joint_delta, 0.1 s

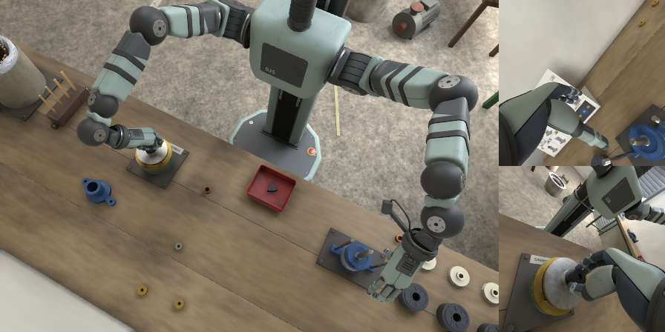R joints 125 18 14 60 -4 -96 -139, 520 -243 115, 0 0 -100, -78 62 0, 21, tips 13 23 104, 19 57 105, 3 57 104, -9 34 53. L joints 153 43 24 68 50 -33 -64, 567 448 244, -1 1 -100, -100 0 1, 81, tips 13 10 103, 18 -89 104, 3 -89 105, -11 -90 102. Torso joints 657. Base. Camera 765 198 994, -35 -16 -92, -47 88 3

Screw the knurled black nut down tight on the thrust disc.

R555603573612619666660485t505536481i498480493m501481492r500500498 B500500500
